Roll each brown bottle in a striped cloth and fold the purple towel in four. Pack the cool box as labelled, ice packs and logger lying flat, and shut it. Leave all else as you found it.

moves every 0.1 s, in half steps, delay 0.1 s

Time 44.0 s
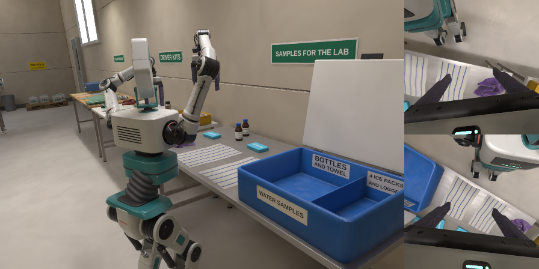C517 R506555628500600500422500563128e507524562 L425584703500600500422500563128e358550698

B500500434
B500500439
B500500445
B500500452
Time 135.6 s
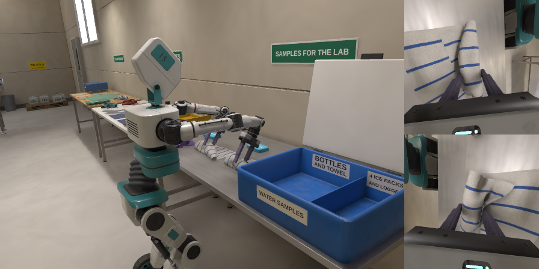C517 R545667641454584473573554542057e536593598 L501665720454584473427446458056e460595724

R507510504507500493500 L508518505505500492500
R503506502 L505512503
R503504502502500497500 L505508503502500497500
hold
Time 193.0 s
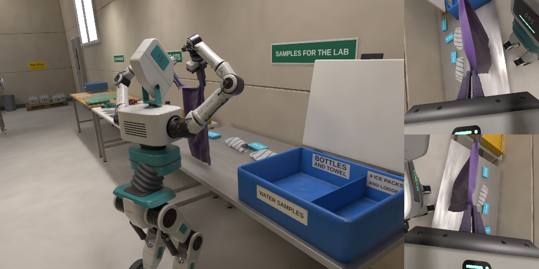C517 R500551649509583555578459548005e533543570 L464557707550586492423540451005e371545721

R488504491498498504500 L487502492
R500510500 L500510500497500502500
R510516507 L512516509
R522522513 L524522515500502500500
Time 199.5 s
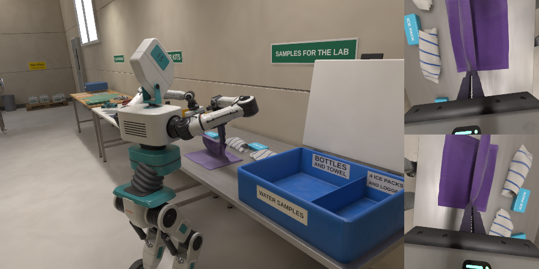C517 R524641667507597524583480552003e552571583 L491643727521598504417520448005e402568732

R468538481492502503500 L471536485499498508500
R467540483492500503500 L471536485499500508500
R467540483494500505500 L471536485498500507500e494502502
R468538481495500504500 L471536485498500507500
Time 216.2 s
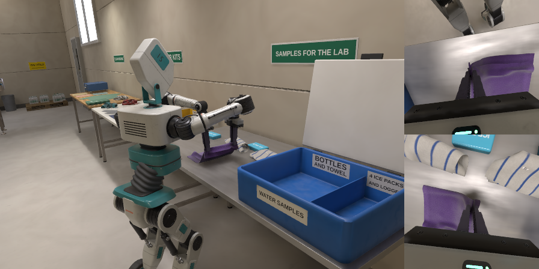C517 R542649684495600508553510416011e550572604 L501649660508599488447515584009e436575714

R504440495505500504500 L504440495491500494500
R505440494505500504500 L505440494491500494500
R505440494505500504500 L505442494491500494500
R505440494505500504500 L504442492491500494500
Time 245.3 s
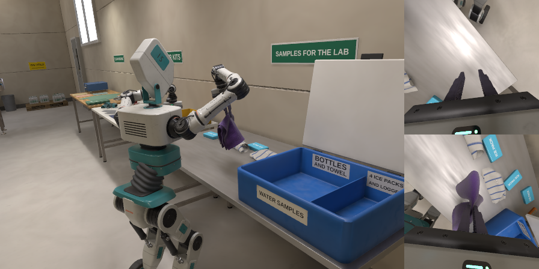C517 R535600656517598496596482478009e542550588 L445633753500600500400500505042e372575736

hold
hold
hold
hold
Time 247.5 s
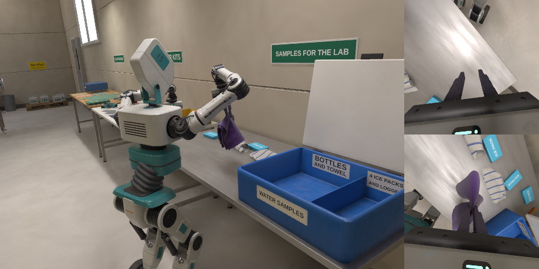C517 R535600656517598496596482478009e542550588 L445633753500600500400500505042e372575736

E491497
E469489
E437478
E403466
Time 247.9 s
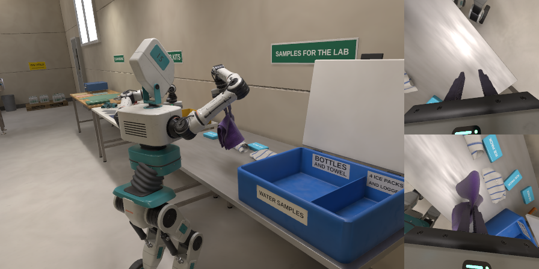C517 R535600656517598496596482478009e542550588 L445633753500600500400500505042e372575736

E377457
E361451
E359450
E369453
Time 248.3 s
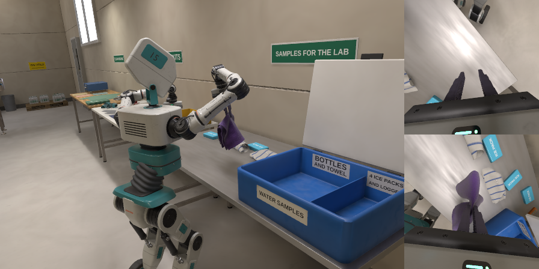C517 R535600656517598496596482478009e542550588 L445633753500600500400500505042e372575736

E392461
E425473
hold
hold
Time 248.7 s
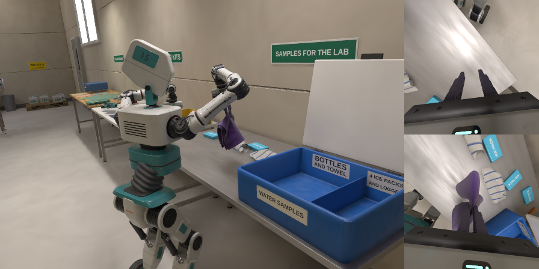C517 R535600656517598496596482478009e542550588 L445633753500600500400500505042e372575736

hold
hold
hold
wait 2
R508498497504504501500
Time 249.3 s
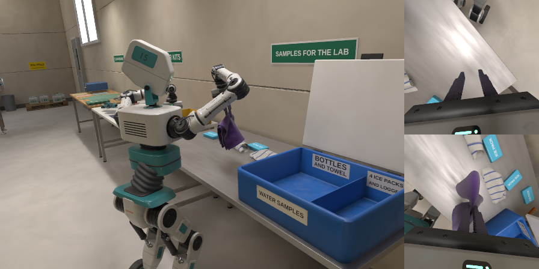C517 R535600656517598496596482478009e542550588 L445633753500600500400500505042e372575736

R519496491506512501500
R530492485511520502500
R540490484512526502500
R544490481514528502500
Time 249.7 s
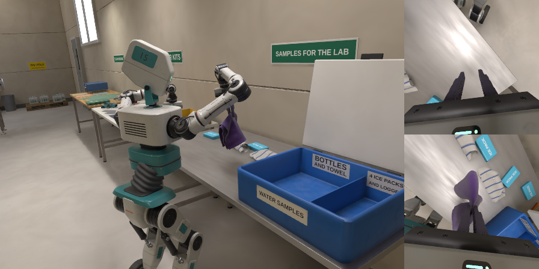C517 R540599654516599500593485466009e543552584 L445633753500600500400500505042e372575736

R544490481516530499500
R544490481516530497500
R544490481514530498500
R544490481514530498500
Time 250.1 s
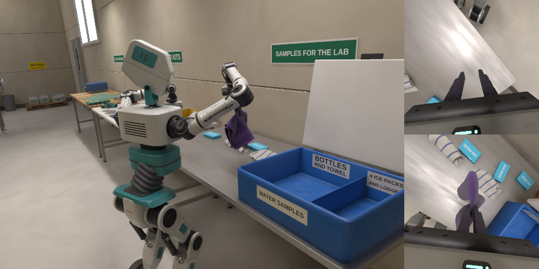C517 R550597650517598508583490446009e544557575 L445633753500600500400500505042e372575736

R546488481515530496500
R546488481515530496500e497512466
R545490479514530496500
R545488477514532496500
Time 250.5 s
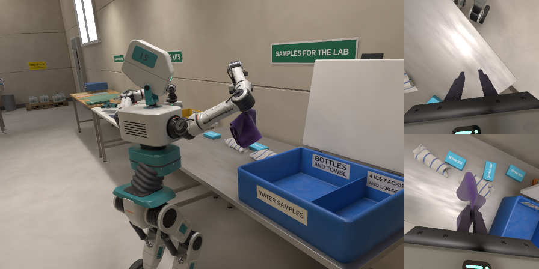C517 R559595645521597515569496428009e544560568 L445633753500600500400500505042e372575736

R543488475512532496500
R542488469512532496500
R541488465512532498500
R541486463510532500500
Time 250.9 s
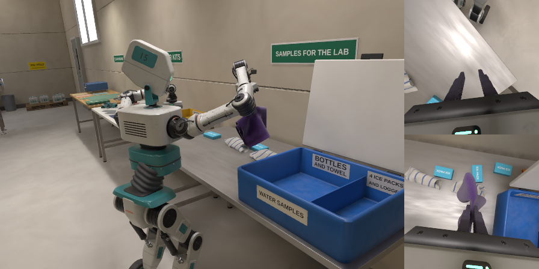C517 R569592639528594518550502413009e544564562 L445633753500600500400500505042e372575736

R538486461511532502500
R538486458511534502500
R537486456511534502500
R537488456511532502500
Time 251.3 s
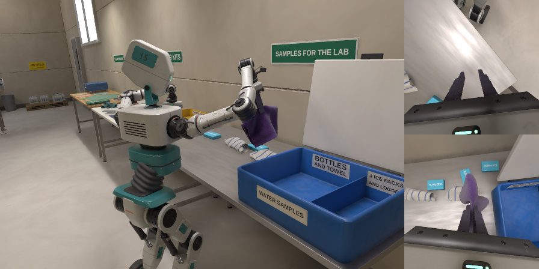C517 R577589630530593519527510404009e544568557 L445633753500600500400500505042e372575736

R538488458511532502500
R538486458510534500500e493510479
R537486456512534500500
R537486456512532498500
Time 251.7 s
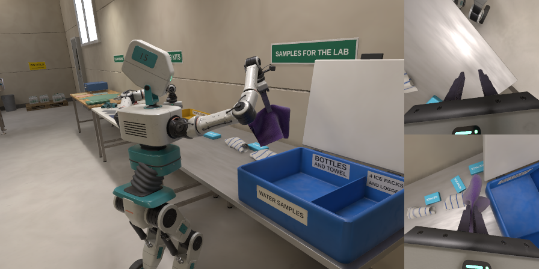C517 R586586620534592519503519402009e543571553 L445633753500600500400500505042e372575736

R537488456510532498500
R537488454510532500500
R537490452510532500500
R538492449510532500500
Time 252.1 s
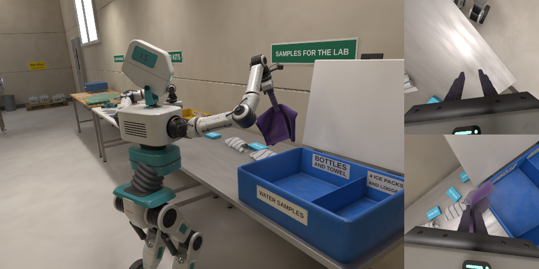C517 R594584610538591518480527406009e543575550 L445633753500600500400500505042e372575736

R538494447511530502500
R536496444511530504500
R535500442511528504500
R535502442511528504500
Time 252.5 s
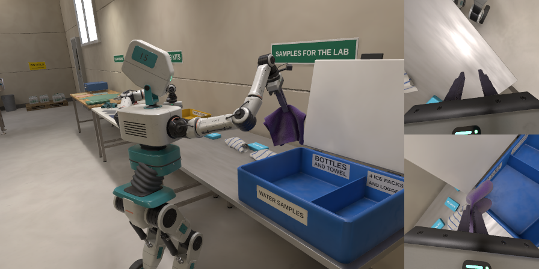C517 R602583598539590517459534415009e542577549 L445633753500600500400500505042e372575736

R535504440513528506500
R535506440513526506500
R537510437513524504500
R536518435513524504500
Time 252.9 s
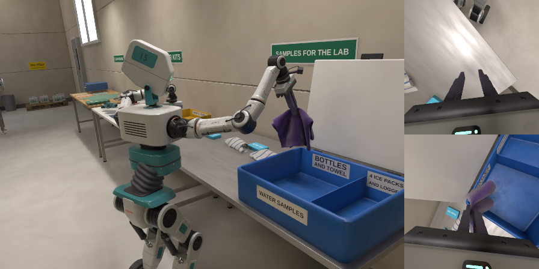C517 R609584585538590519442539428009e542580547 L445633753500600500400500505042e372575736

R534526436511524506500
R534536434511522506500
R532542434513520506500
R528540445511518504500
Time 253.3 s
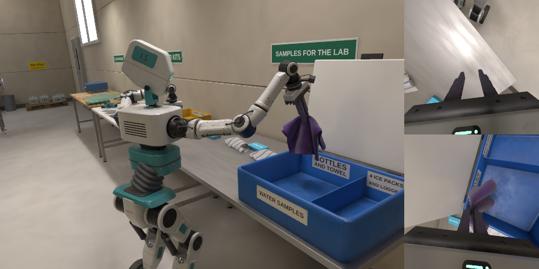C517 R617591570537590521430543443009e541584545 L445633753500600500400500505042e372575736

R520532458507514503500
R512520474504508501500
R508510485502504502500
hold
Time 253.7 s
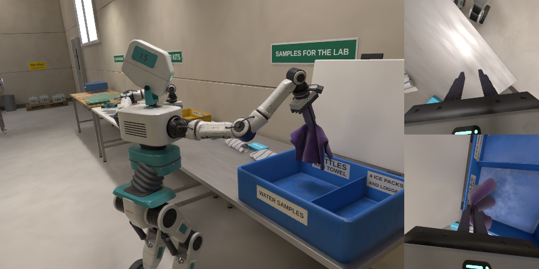C517 R621597562537590523425544451009e541588544 L445633753500600500400500505042e372575736

R500500500500502500500
hold
hold
hold
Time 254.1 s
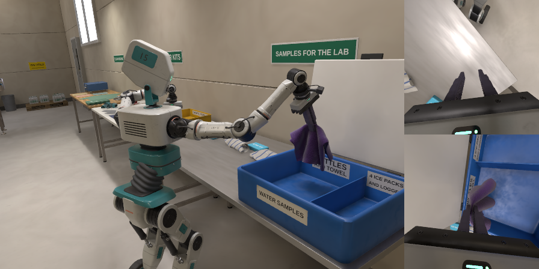C517 R621598562537590523424544452009e541588544 L445633753500600500400500505042e372575736

hold
hold
hold
hold
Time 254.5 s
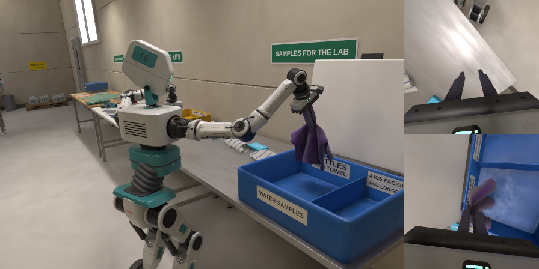C517 R621598562537590523424544452009e541588544 L445633753500600500400500505042e372575736

hold
hold
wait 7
R508512501502502500500
R517530503
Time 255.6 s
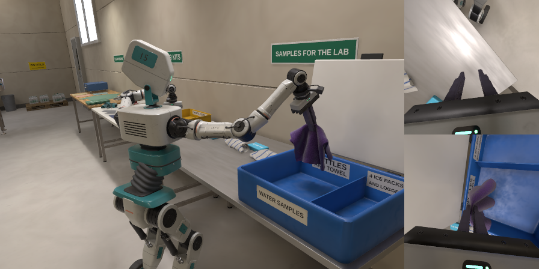C517 R621598562537590523424544452009e541588544 L445633753500600500400500505042e372575736

R525550504502502498500
R531560505503502495500
R531564505
R527566506502500498500
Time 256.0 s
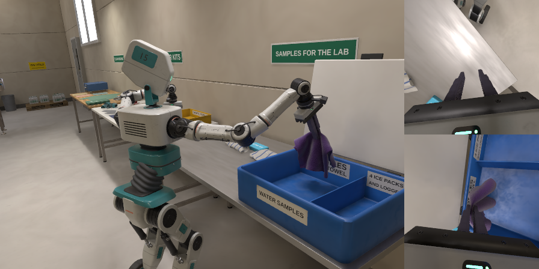C517 R627609563539589524425546453009e540593542 L445633753500600500400500505042e372575736

R518564501502500498500
R508558497
R488548490e480534477
R473536482e474540474
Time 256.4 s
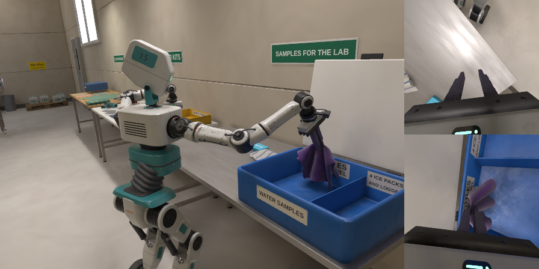C517 R630623563540588525425547453009e538599540 L445633753500600500400500505042e372575736

R461526474e472546476
R455520471e473546480
R453518469e471546482
R453516469e466534477
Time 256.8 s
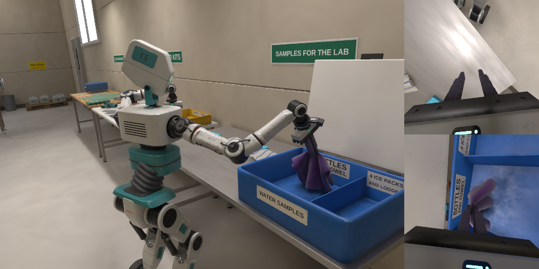C517 R621628557540588525425547453009e532609535 L445633753500600500400500505042e372575736

R451518469e461528474
R451518469
R451520469e459522474
R453520469500500502500e453512469
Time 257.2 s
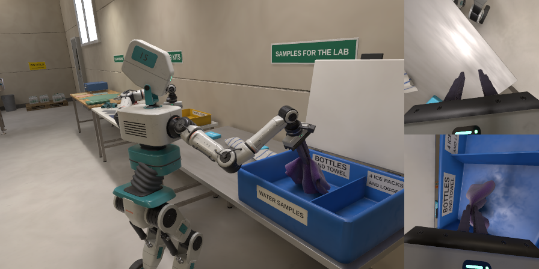C517 R610632550540588525425547453009e524616530 L445633753500600500400500505042e372575736

R453522469499500504500e448500466
R455522471e450494467
R462518476499502504500e460500478
R471514482
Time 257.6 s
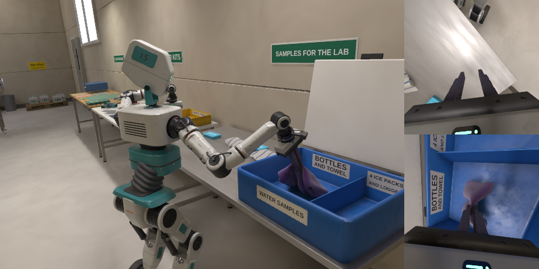C517 R600637544538589524424545452009e513617523 L445633753500600500400500505042e372575736

R482510489
R491506493500500502500e489494492
hold
R498500498
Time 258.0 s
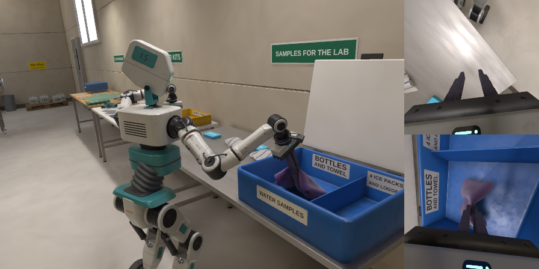C517 R597639542537590523424544452009e508618520 L445633753500600500400500505042e372575736

hold
hold
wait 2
R495506497498500502500
R489516494
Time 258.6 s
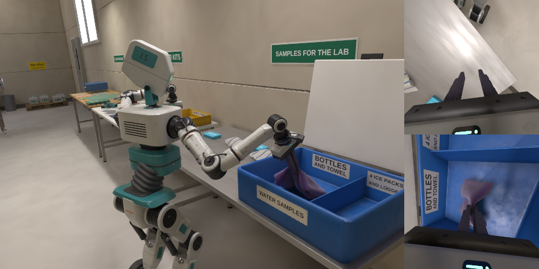C517 R597639541537590523424544452009e508618520 L445633753500600500400500505042e372575736

R482526489497502505500
R477532485497502507500
R475534484495500509500
R475534484495500509500
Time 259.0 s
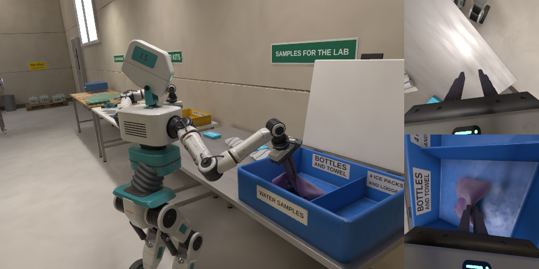C517 R592645539534592521422540451009e504619519 L445633753500600500400500505042e372575736

R475532486494500511500
R475534486490500516500
R477532485489500518500e496474490
R477528483489500518500
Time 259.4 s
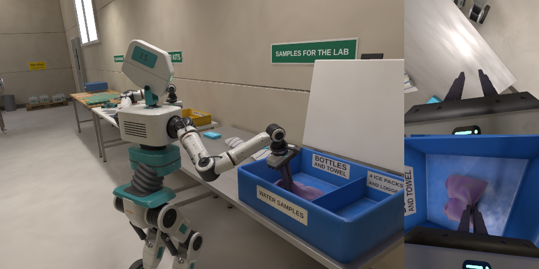C517 R587652536525595516419530449009e501618518 L445633753500600500400500505042e372575736

R475522484489500518500
R477518485488500516500e505474495
R480514489490500514500e501470494
R484510490492500511500e503474495
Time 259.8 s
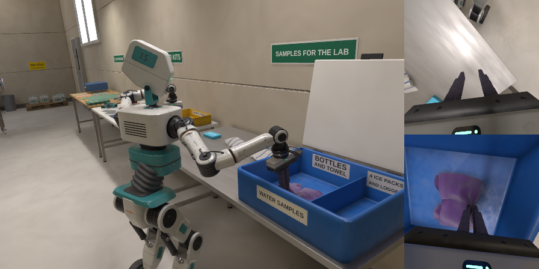C517 R582657532514599508416516447009e502613516 L445633753500600500400500505042e372575736

R491506493495500509500e502486498
R495502497
R498500498498500502500
hold
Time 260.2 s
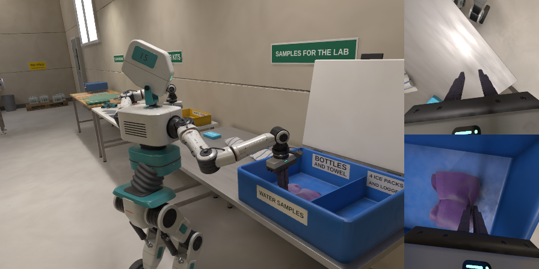C517 R581658531509599506416511447009e502609516 L445633753500600500400500505042e372575736

hold
hold
R494504499498500502500
R488508498497500507500
R479514497495500509500e493484495
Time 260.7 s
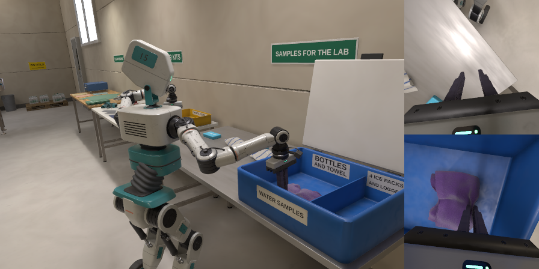C517 R580659531508600505416509447009e502609516 L445633753500600500400500505042e372575736

R475516498494500511500e493474493
R471516498492500511500e495478495
R471514498492500511500
R473510496494500511500
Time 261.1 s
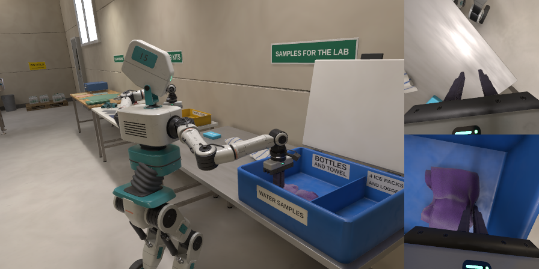C517 R574662531501600500415501447009e501605515 L445633753500600500400500505042e372575736

R479508497495500509500e495484497
R486504498497500507500e497476496
R492502499e500482498
Re502490500
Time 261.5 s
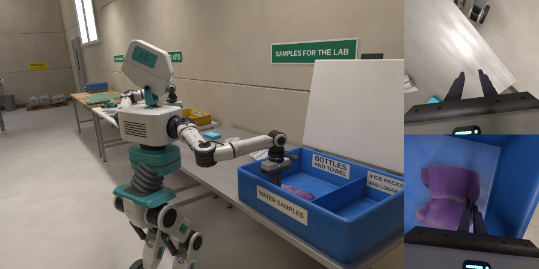C517 R570664531496600497415496447009e500602514 L445633753500600500400500505042e372575736

R498502500498500502500
hold
R500500500
R500500500500500500531
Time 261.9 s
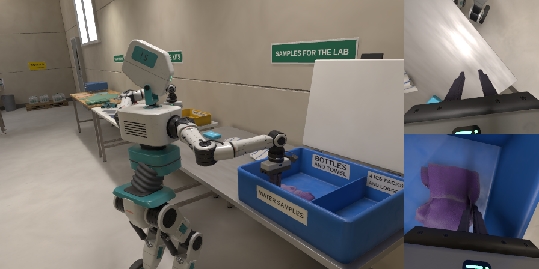C517 R570664531496600497415495447009e500601514 L445633753500600500400500505042e372575736

hold
R500500500
R502498500
R502498502
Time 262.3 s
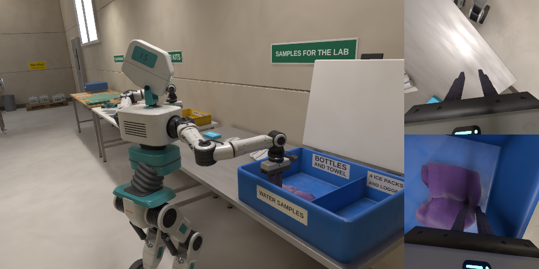C517 R570664531496600497415495447037e500601514 L445633753500600500400500505042e372575736

hold
hold
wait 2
R502484502
R504464501
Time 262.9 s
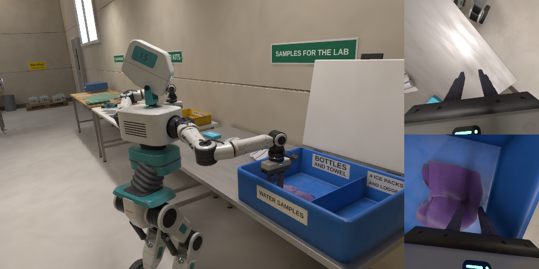C517 R571664531496600497415495447040e501601514 L445633753500600500400500505042e372575736

R511450502502500500500e512472502
R519442505502500498500e516456501
R530446513e524454510
R541456518502500498500
